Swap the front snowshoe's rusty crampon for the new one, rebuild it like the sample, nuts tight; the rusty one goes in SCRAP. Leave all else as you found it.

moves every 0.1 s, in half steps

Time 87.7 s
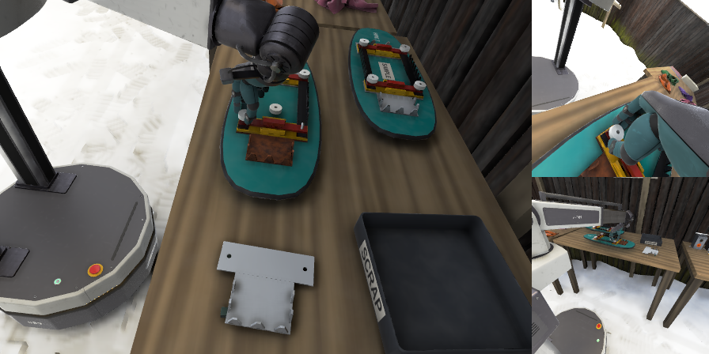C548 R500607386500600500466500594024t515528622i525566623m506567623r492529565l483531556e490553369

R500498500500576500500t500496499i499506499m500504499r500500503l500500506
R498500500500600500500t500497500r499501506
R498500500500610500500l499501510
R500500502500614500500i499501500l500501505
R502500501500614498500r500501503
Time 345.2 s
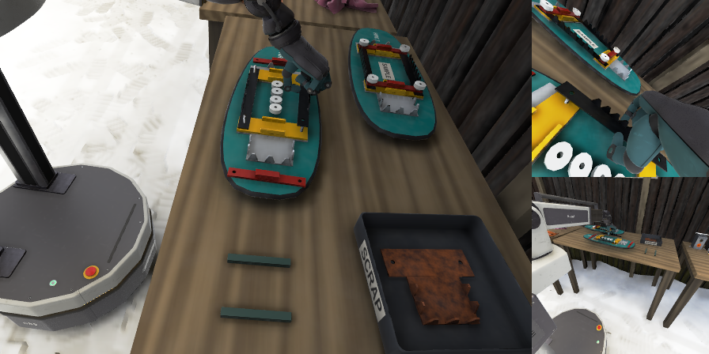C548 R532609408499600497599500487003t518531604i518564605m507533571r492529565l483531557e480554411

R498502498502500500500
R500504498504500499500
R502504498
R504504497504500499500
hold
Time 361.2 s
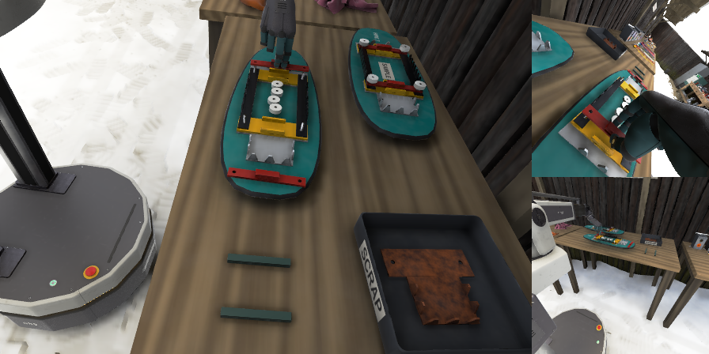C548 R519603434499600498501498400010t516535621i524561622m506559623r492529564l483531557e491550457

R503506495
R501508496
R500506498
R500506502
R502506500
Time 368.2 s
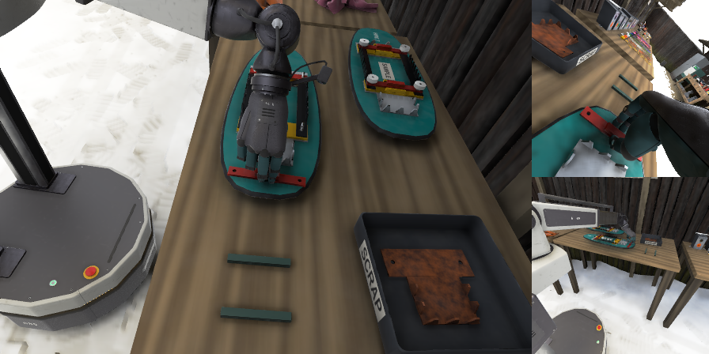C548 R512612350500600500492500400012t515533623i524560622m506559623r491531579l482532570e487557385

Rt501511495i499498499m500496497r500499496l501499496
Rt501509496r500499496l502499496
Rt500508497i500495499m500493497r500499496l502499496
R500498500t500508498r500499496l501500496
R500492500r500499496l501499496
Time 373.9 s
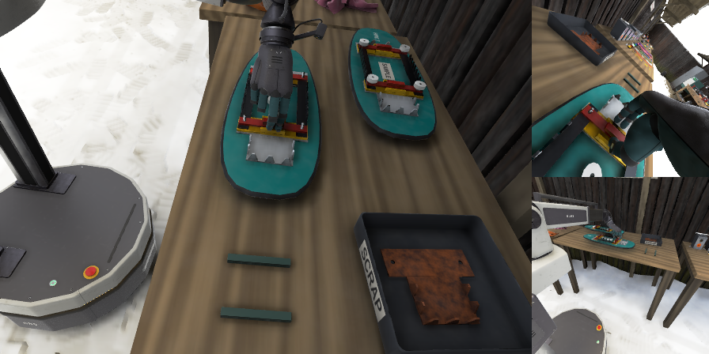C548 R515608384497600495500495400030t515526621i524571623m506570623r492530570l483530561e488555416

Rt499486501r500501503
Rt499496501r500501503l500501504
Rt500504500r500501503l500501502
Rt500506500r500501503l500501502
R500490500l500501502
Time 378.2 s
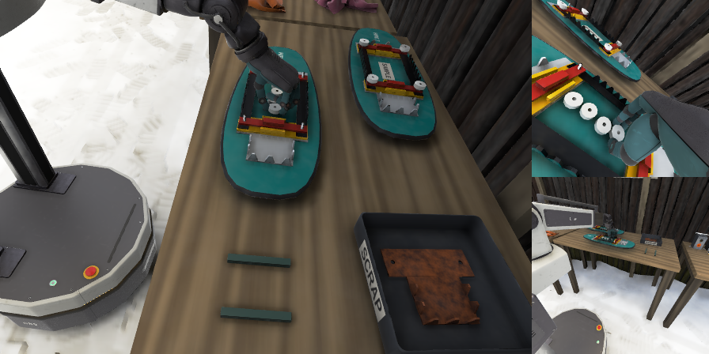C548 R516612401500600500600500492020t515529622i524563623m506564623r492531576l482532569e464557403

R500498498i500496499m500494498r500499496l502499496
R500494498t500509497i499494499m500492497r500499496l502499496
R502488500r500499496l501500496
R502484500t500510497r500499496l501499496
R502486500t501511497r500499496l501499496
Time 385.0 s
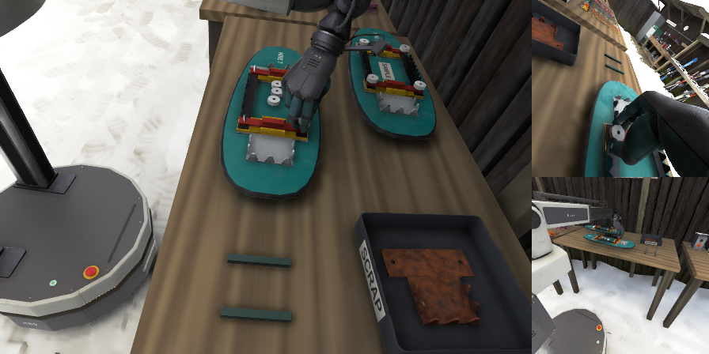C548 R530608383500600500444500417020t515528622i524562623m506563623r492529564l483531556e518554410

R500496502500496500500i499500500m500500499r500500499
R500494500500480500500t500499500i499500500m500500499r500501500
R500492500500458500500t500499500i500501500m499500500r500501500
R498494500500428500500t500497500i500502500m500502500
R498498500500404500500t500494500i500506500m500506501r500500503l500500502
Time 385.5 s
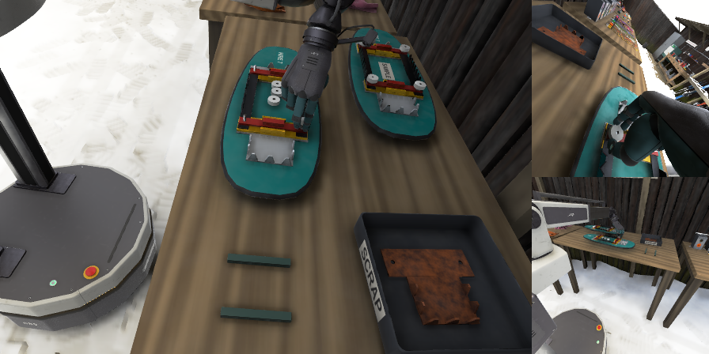C548 R530606383500600500474500403025t516526622i523565623m505566623r493529564l483531556e509552412

R500500500500394500500t500496500i500508499m501506500r499501505l500500505
R500500500500392500500t500499500m501503500r499500506l500501510
R498500500502392500500t500502500i501502499r499500503l499501507
R498500498502392498500r500501503l500500504
R500500498502390498500i500498500r500501503l500501502
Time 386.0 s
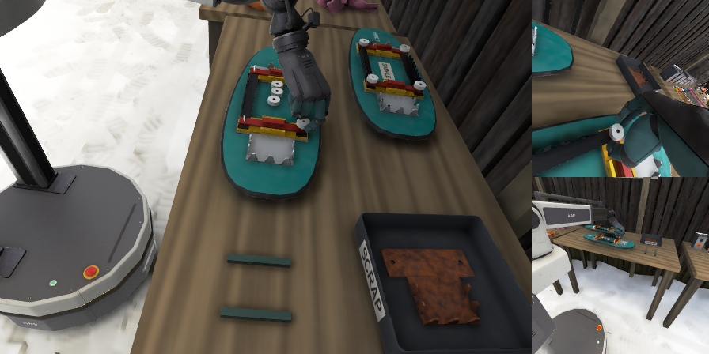C548 R530606384498600501569501427033t516524622i524572623m506571623r492530572l482531565e485552405

R500498498502392498500t499500500l500501502
R499498496502394498500r499501503l500501502
R499498496502396498500r499501503l500501502
R501498496502394498500l500501502
R501498496504392497500r500500502l500501502
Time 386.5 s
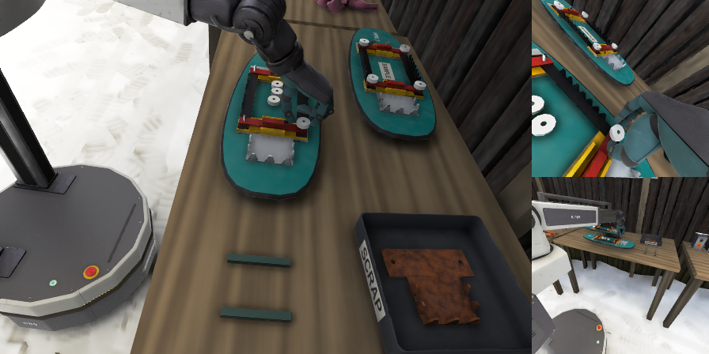C548 R529606384498600499600502509032t515524622i523571622m506571623r491531576l482532567e480552383

R501500496504392499500
R501500496502392500500
R501500496502390500500l501500502
R502502498502390502500
R502504498503392504500
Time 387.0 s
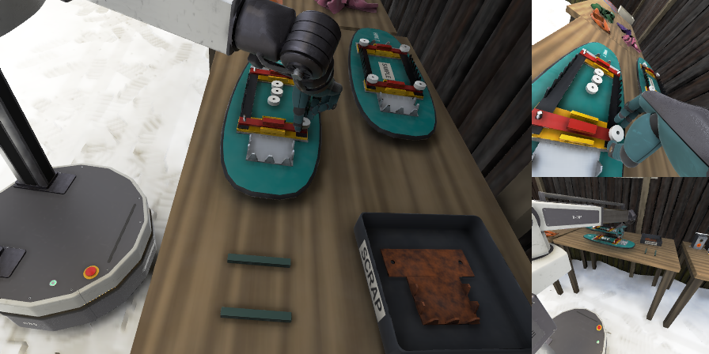C548 R529607384500600499534501594032t515524622i523571622m506571623r491531578l482533570e501553366

R502506498503398504500
R502504498502432502500l500500501
hold
R500500498500496502500
hold
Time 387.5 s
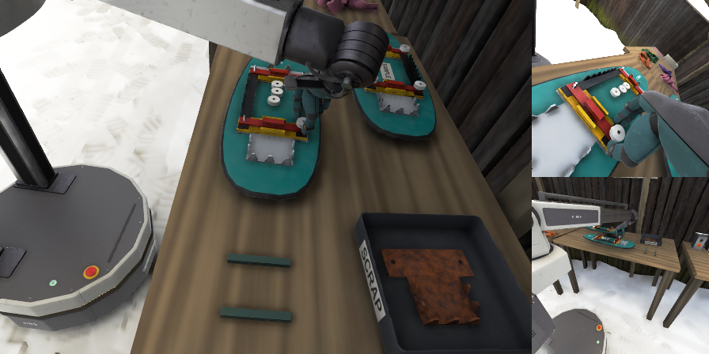C548 R530608384500600500484500599032t515524622i523571622m506571623r491531578l482533570e515554365

Rt500502500i500502500m500499500
Rt500505500i500498500m500495500
Rt500505500
Rt500505500m500495500
Rt500499500i500498500m500495500
Rt500499500m500499500
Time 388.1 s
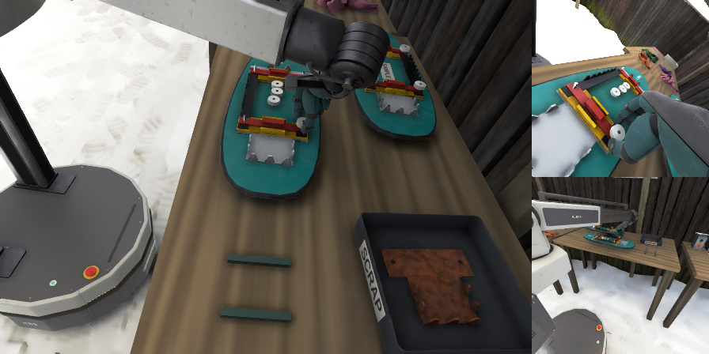C548 R530608383499600500484500599024t515528622i523569622m506566623r491531578l482533570e515554365

Ri500498501
Rm500501500
Ri500496500
Ri500493499
Ri500492499
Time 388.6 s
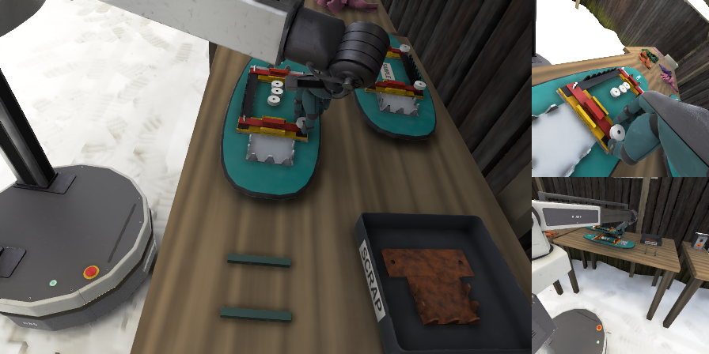C548 R530608384499600500484500599023t515527622i524564623m506566623r491531578l482533570e515554365

Ri500497500
Rt501506499m500496499r500500499
Rt501508498i499498500r500499496l501499497
R500500498500502500500i499497499m500496498l501499496
R502500498500522500500t500508498i499496499m500496498r500499496
R502500498500548500500t501509498i499495499m500495498r500499496l502499496
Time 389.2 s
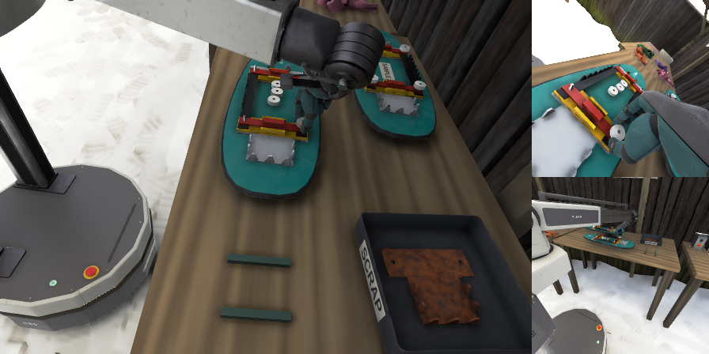C548 R530608383499600500496500600020t515529622i524563623m507566623r491530575l482531566e513554364

R500500500498574500500t501509497i499494499m499494498r500499496l502500496
R500500500498596500500t501509497i499492498m499493498r500499496l501500496
R500500500500606498500t501511496m499492497r500499496l501499496
R500500500500606498500t501513496i499492498m500492497r500499496l500499496
R500500500500608498500r500499496
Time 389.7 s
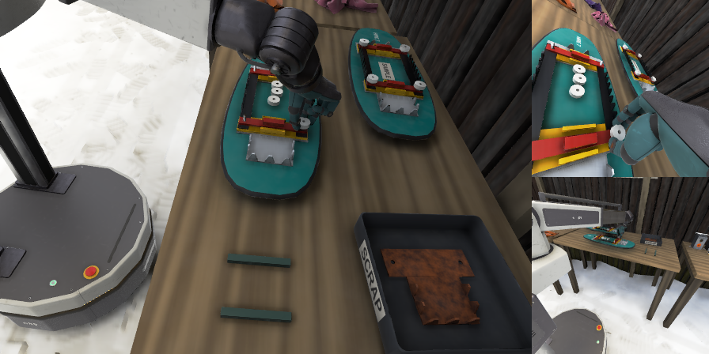C548 R530608384498600500570501571019t515530622i524562623m506565623r492529570l484530560e491553370

R500500500498608498500r500499496l500500498
R500500500498608498500r500500496l500501498
R500500498498606498500
R500500498498606498500
R500500500498604498500t502511496m499491497r500500497
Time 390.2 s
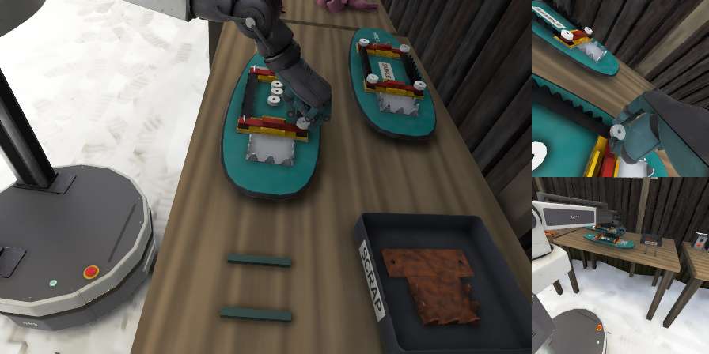C548 R530608384499600501595501468019t515530622i524563623m507566623r492528565l483531556e479553392

R500500498498604500500
R500500498498606500500
R500500498496608501500
R500500498496608503500
R500500498498608502500
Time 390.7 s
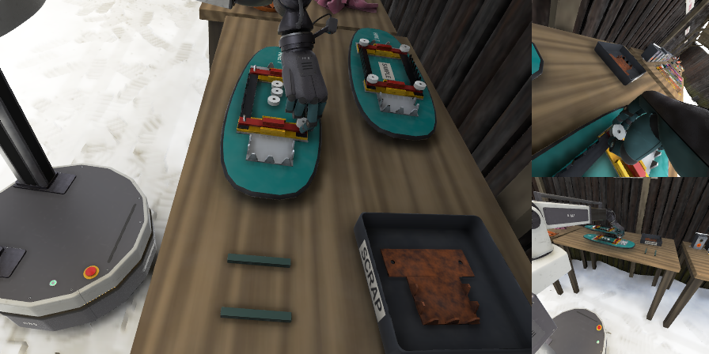C548 R530608384500600501524501403019t516530621i524563623m506565623r492528564l483531556e493553410

R500500498498606502500
R500498498498606502500t499512496i498491498
R500498498498604502500
R500500500500570502500
R498498500500526502500
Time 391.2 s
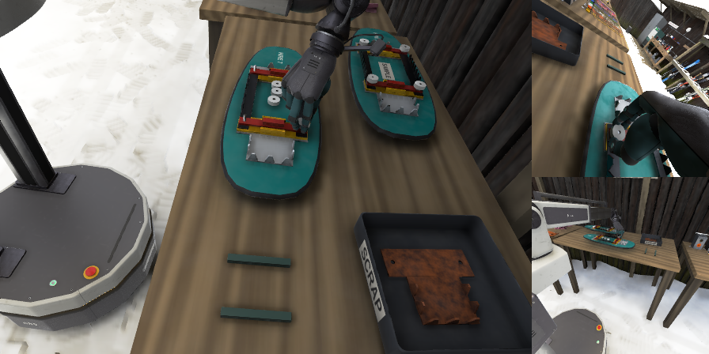C548 R530608383500600500445500416019t515529621i524562623m506565623r492528564l483531556e517554410

R498498500
hold
Rt500511497i499494498m500494498
Rt500504499i500497499m500497499r500500499
Rt500499500i500501500m500501500r500500501
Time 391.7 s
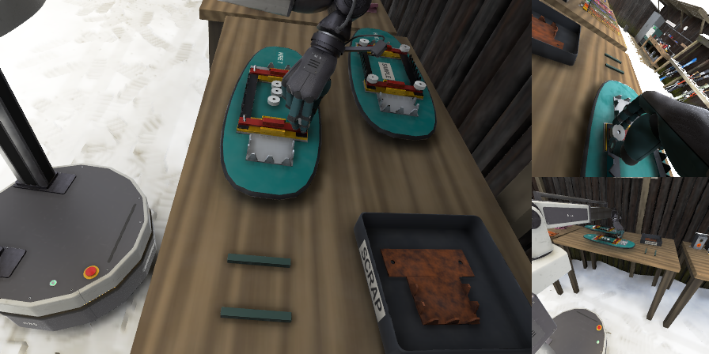C548 R530608383499600500444499417020t515529622i524563623m506565623r492528564l483531556e518554410

Rr499500500
R498494500500496500500t500499500m500501500r500500499
R500492500500482500500i500501500r500500499
R500494500500462500500t500498500i500502500m500502500
R500496500502434500500t500496500i499506500m500504500r500500502l500500502
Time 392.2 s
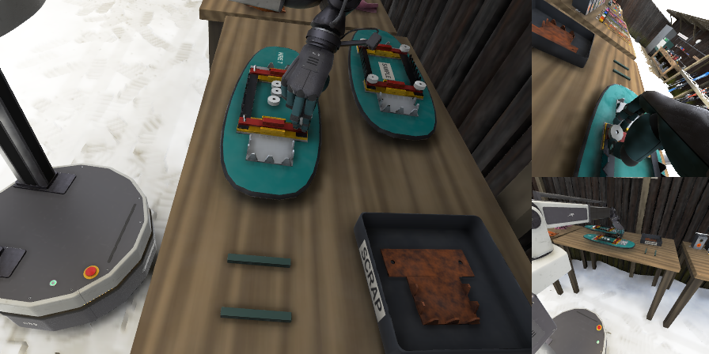C548 R530607383499600500457499410024t515527622i524565623m506567623r492528565l483531556e514553412

R500500500502408500500t500496500i500506500r500500503l500500505
R500500498500396498500t500498500i500504500r500502507l500500509
R498500498500392498500m500501500r500501506l500499508
R498500500500392498500l500501507
R500500500502392498500r499501503
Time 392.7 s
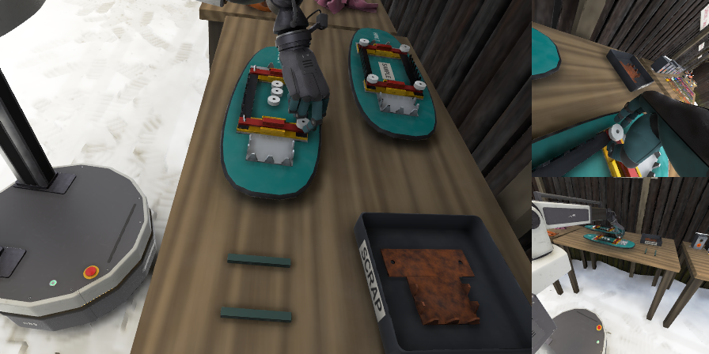C548 R530607384499600500549501413032t515524622i524571623m506571623r492529573l483531565e489552409

R500500498502392500500r499501503l500502505
R500498498502396498500r500501503l500501502
R499498496502398498500r500501502l500501502
R499498496502398498500r500501501l500500502
R501500496504394497500l500500502
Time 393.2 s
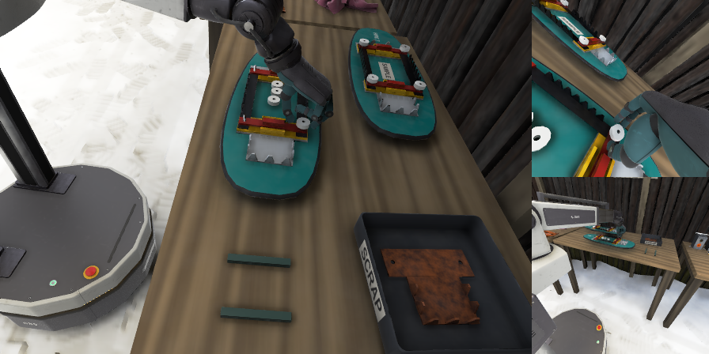C548 R529607384499600499600502503032t515524622i524571623m506571623r491531578l482532570e479552389

R501500496504392499500
R501498496502392500500
R502498498502392500500
R502500498504392499500
R502502498504390501500
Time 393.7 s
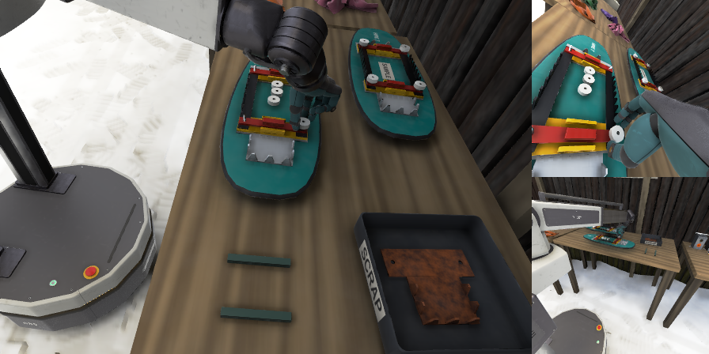C548 R529607384500600499549501587032t515524622i524571623m506571623r491532578l482532570e493552368

R501504496502390502500
R501506496502392502500
R502504498503420504500
R502502498501464504500
R502500498
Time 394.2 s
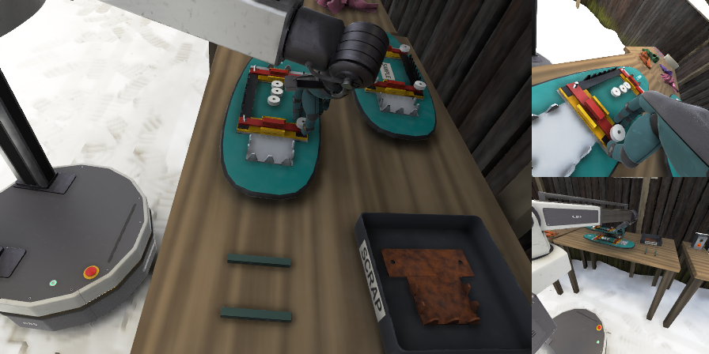C548 R529608383500600500484500599032t515524622i524571623m506571623r491532578l482532570e515554365

hold
Ri500499500m500499500
Rt500504500i500496500m500496500
Rt500505500i500495500m500494500
Ri500494500m500494500
Rt500504500i500494500m500494500
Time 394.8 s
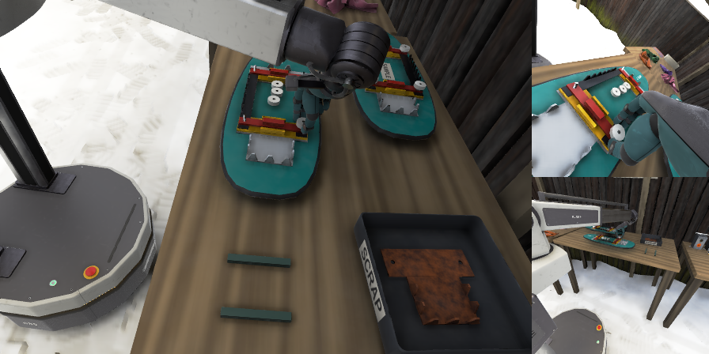C548 R530608383499600500484500599024t515528622i524566623m506566623r491532578l482532570e515554365

Rt500504500i500494499m500499499
Rt500499500i500494499m500500499
Rt500504499i499498500m500495499
Rt501509497i499496499m500492498r500499496l501500498
Rt501511497m500492498l502499496
Ri499495499r500499496
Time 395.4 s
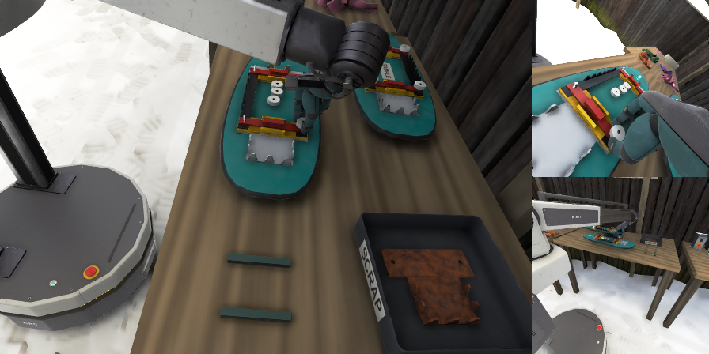C548 R530608384499600500484500599020t515529622i524563623m507565624r492531576l482532568e515554365

R502500500500516500500r500499496l502500496
R502500500500540498500m499492497r500499496l501499496
R502500500500568498500t500510497r500499496l501499496
R502500500500592500500t500511497i499494499m499491497r500499496l501499496
R500500500500602500500t500513496i499493499r500499496l501500497
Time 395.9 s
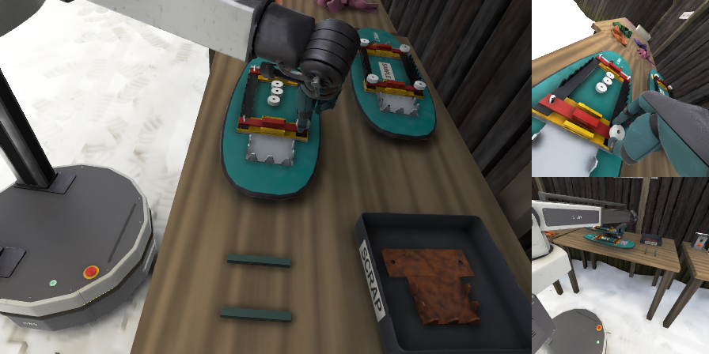C548 R530608384499600500532500595019t516529622i524562623m506564623r492529571l483530561e502554365

R500500500500604498500t500514495r500499496l501500497
R500502500500606498500r500499496
R500502500500606500500m500491496r500500496l500501498
R500500500498606500500r500500496
R500500498498606500500
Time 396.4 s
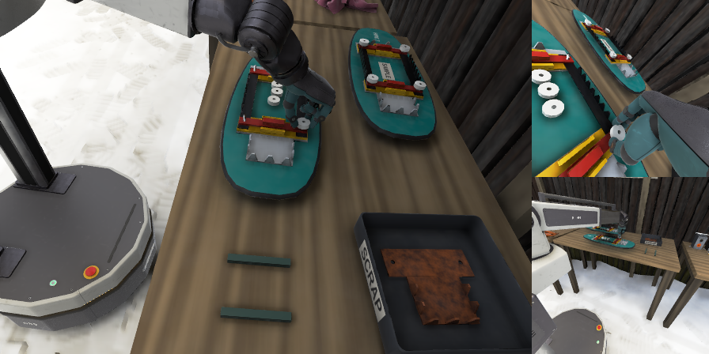C548 R530608384499600501595501532019t515530621i524562623m507565624r492529566l483530557e481553381

R500500498498604498500
R500500500496604501500
R500500500496604501500
R500500498496604501500t502512496m499489496r500500498
R500500498498606502500
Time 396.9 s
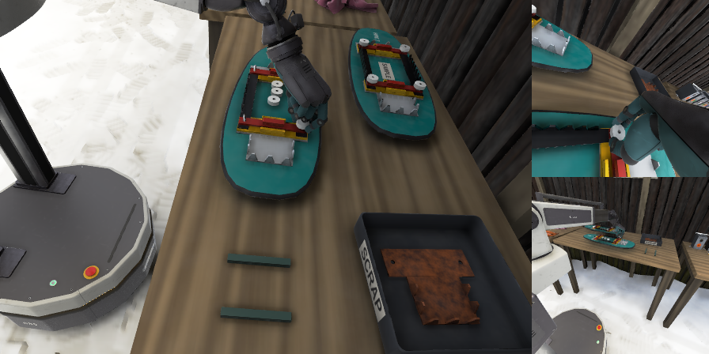C548 R530608384500600501573501431019t515530621i524562623m507565623r492528565l483531557e483553403

R500500498498608502500
R500500498496608503500
R500500498497608505500
R500500500499608504500
R500500500498608502500
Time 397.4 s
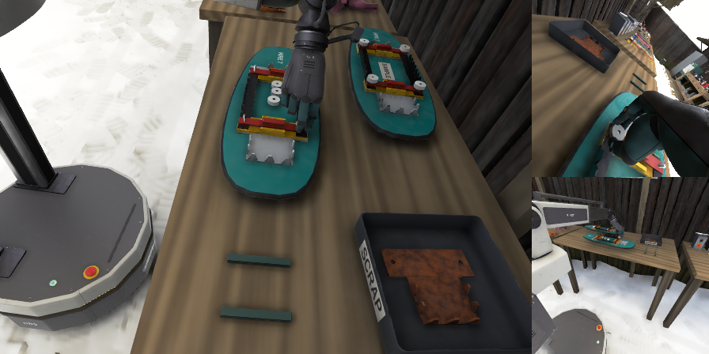C548 R530608383501600500479500402019t516529621i524562623m506564623r492528564l483531557e507554412

R500500500500582502500
R500498500501538504500
hold
hold
Rt501510497i499496499m500493498
Rt500503499i500499500m500498499r500500499
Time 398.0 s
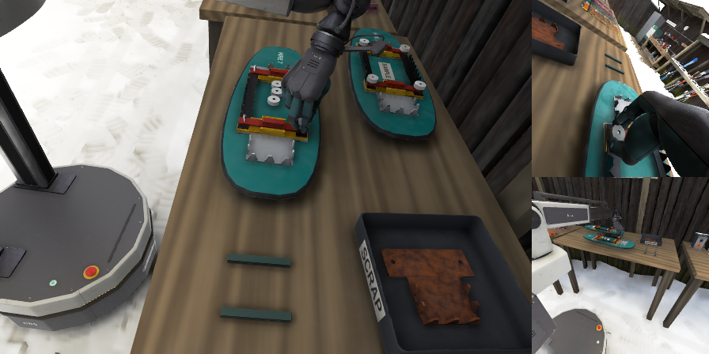C548 R530608383500600500445500417019t516529622i524562623m507565623r492528564l483531557e518554410

Rt500499500i500501500m500501500r500500499l500500499
R500494502500494500500r499500500l499500500
R500492502500478500500t500499500r499500500l500500501
R498494500500458500500t500499500i499500500m500500499r500500501l500500501
R500496500500430500500t500497500i500502500m500502499r501500500l501500500
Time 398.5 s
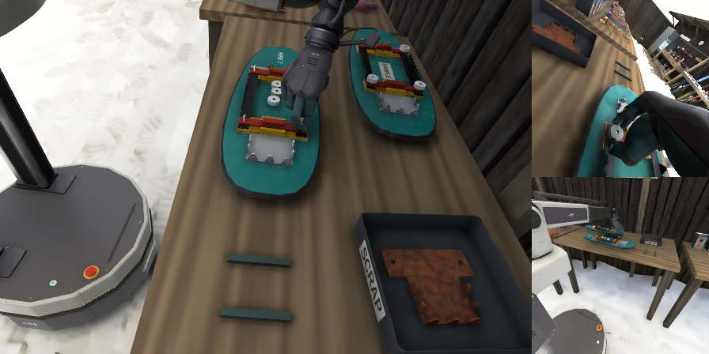C548 R530607383500600500466500406024t516527622i524565623m507567623r492528565l482531557e514553412

R500498500502406500500t500495500i500507500m500505500r500500503l500500502
R498500500502394500500i500508499r500501505l500500508
R498500498500392500500t499498500r499501505l500500506
R500500498500390498500t499501500i500501499l500501509
R500500498500392498500r500501503l500501505
